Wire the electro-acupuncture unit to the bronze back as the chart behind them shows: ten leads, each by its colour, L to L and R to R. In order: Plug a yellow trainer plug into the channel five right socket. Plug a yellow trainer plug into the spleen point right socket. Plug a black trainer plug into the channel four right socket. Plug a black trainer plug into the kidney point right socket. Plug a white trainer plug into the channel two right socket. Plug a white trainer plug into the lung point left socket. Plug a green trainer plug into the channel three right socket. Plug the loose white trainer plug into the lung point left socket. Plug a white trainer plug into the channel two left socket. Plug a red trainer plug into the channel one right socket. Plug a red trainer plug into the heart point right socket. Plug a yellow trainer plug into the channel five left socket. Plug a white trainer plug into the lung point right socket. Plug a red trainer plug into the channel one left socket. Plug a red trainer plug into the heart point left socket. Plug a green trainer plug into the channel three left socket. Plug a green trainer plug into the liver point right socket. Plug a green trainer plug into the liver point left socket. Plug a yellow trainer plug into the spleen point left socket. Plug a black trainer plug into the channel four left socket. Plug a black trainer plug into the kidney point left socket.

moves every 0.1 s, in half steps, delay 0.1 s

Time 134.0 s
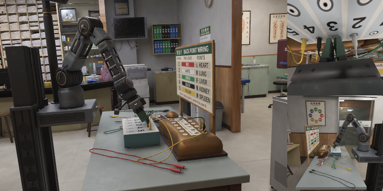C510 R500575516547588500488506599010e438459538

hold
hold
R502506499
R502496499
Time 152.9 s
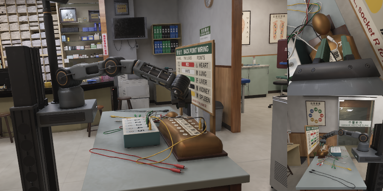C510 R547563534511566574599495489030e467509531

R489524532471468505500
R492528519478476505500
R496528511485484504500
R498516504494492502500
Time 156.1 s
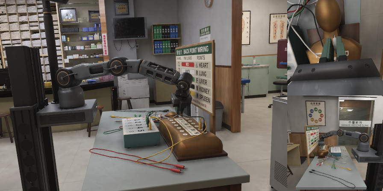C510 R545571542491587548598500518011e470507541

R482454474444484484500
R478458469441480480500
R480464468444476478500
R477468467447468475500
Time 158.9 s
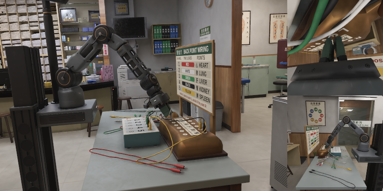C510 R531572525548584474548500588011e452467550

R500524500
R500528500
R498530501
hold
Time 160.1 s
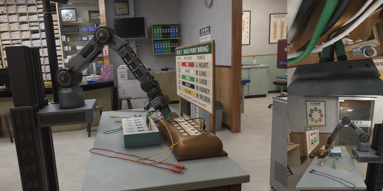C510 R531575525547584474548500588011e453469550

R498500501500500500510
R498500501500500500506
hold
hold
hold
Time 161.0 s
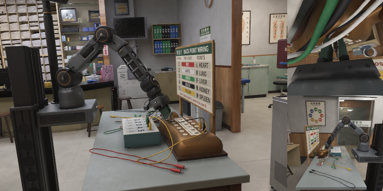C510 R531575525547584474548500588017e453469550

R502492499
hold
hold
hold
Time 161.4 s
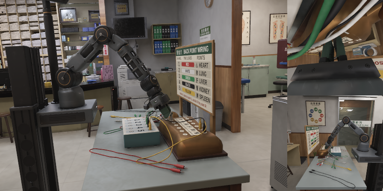C510 R531574525547585475548500588011e453468550

hold
hold
R500494500
R502492499
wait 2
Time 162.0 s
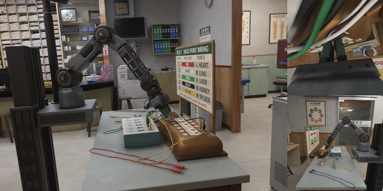C510 R531574525547585475548500588011e453468550

R502496499
R502502499
R500512500
R500518500
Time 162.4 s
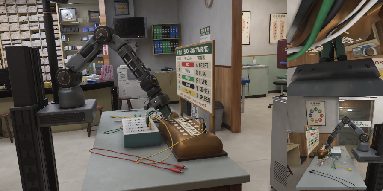C510 R531574525548584474548500588011e453468550

R498520501
hold
hold
hold
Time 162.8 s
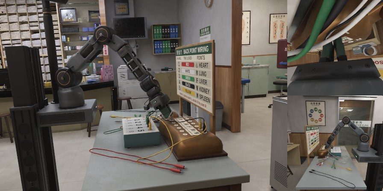C510 R531574525549583474548500588011e453469550

R498512501
R498506501
hold
R498504501
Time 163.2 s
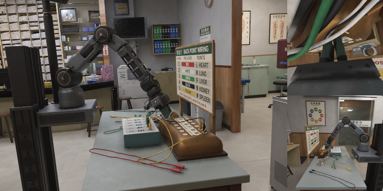C510 R531574525548584474548500588011e453468550

hold
hold
R498500501
R498494501
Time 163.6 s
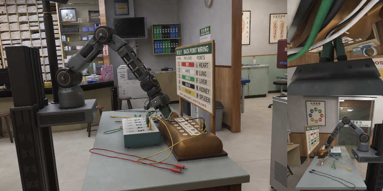C510 R531574525548584474548500588011e453468550

hold
R500494500
hold
hold
hold
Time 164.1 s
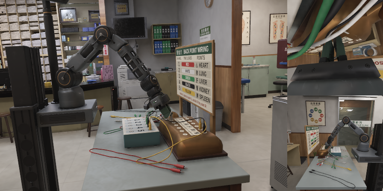C510 R531574525547585475548500588011e453468550

hold
R500492500
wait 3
R500494500
R500496500499500498510
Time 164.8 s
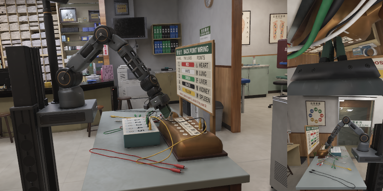C510 R531574525547585475548500588011e453468550

hold
hold
hold
hold
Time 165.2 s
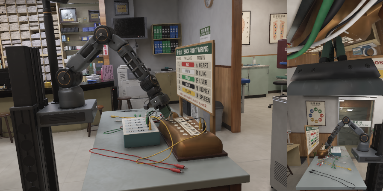C510 R531574525547584474548500588013e453468550

hold
R498500501
R492490503
R487476506
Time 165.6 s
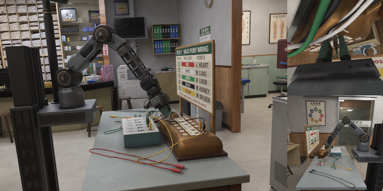C510 R530573525548584474548500588021e452468550

R483468508
R482464509
R480462511
R480464511
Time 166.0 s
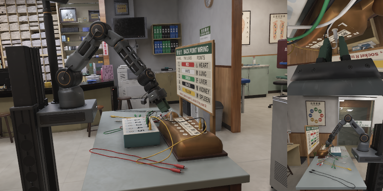C510 R527566527548584474548500588021e448463551

R485468510
R488476507
R492488503
hold
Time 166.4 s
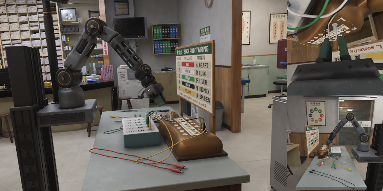C510 R523559529548584474548500588021e442458553

hold
hold
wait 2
R502504499
hold
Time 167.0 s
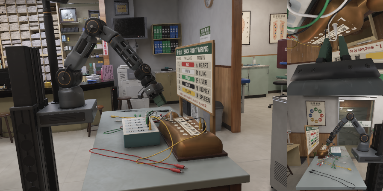C510 R523560529547584474548500588021e441457553

hold
hold
R501482507504508499515
R501466517509518498500
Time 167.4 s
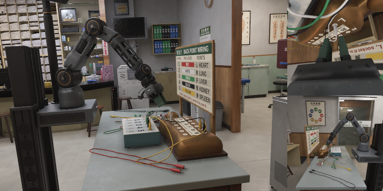C510 R523560529547584474548500588021e442458553

R501460550517528502500
R501466588527536509500
R500486620541538519500
R498506636551534526500
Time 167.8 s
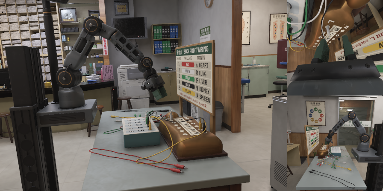C510 R524552543539590479567488573036e438455558

R500522638555530531500
R500532635556526532500
R498540629557522534500
R497546622559520535500
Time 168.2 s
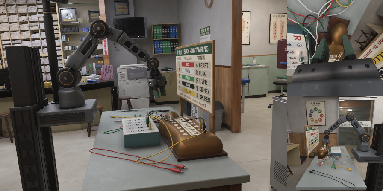C510 R523557573516598512584480550036e445459564

R498552614560518534500
R499560605560518534500
R498570594559520535500
R498578581556520535500
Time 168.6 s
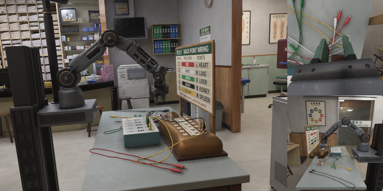C510 R523569597496585552594486530036e457472566

R500578558546518530500
R500570536535516521500
R500552516523512513500
R498534504513508507500
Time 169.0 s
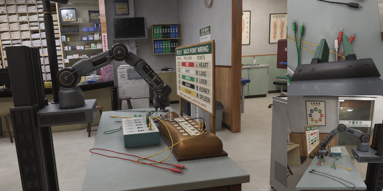C510 R523584609489564576599498516036e468491567

R498516501
R500506500
R500502500500500500500
hold
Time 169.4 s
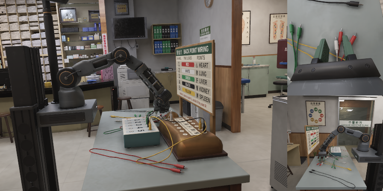C510 R523587609490560579599500513036e470495566

R499502498500500500486
R500506500500504500500
R500512503500508500500
R500518503500506500500
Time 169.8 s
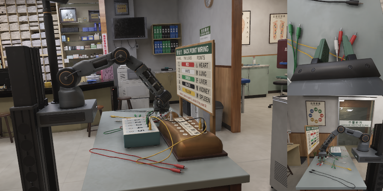C510 R523588609491560579599500511034e470496566

R498520501
R500520500
R500518500
R500510500
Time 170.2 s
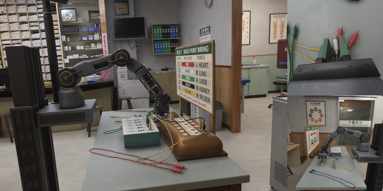C510 R523592609492560580600500510022e471498566

hold
hold
R500500500500500500478
hold
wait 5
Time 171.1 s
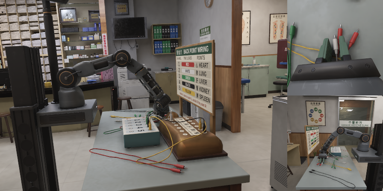C510 R523593609493560580600500510022e471499566

hold
hold
hold
hold
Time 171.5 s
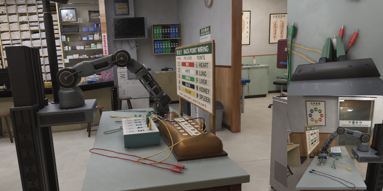C510 R523593609493560580600500510011e471499566

hold
R500482500
R499460498500500497500
R497434492501494482500
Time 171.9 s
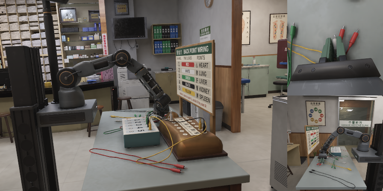C510 R523592609493560580600500510011e471498566

R492418481499488463500
R482412461496482450500
R471416444494480441500
R463428430489482437500
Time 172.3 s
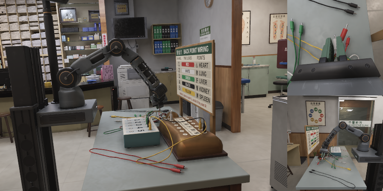C510 R521575605502562578595475517011e464481564

R458440421483482437500
R454450414477482439500
R454458409472482443500
R451466406467484445500
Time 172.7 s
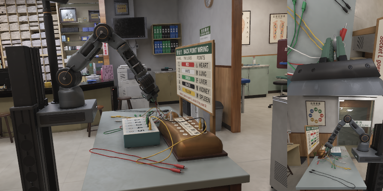C510 R512561588522565572571438534011e449463557

R450474405463484447500
R449482403459482451500
R449486400454482455500
R449492400451482460500
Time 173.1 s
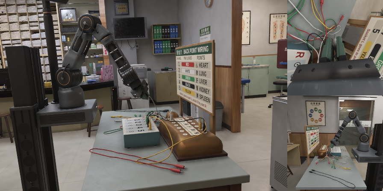C510 R501555567542570557538429559011e432452552

R447498401446482464500
R447506401442480472500
R447514401440478479500
R450526405442474488500
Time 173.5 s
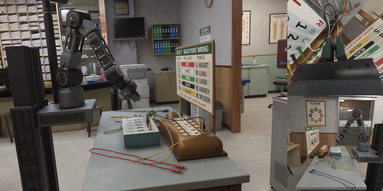C510 R490554546556575535510452587011e420447550

R453538412444472494500
R463546435453470502500
R474550457467472506500
R487542477479480506500
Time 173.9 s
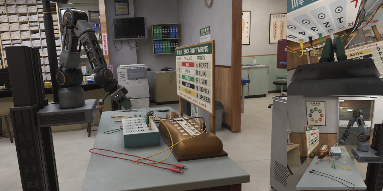C510 R480562528555582515488490599011e418447546

R494528489489488506500
R499514498495494504500
hold
R500500500
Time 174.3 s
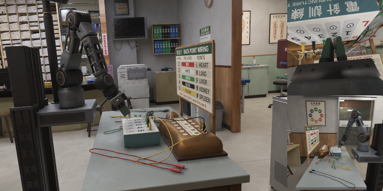C510 R478568525551585512478500598011e423450542

hold
hold
hold
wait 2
R499512498
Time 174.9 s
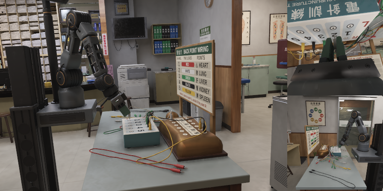C510 R478568525551585512478500598011e423450542

R499522496
R499522496
R499518498
R498514501
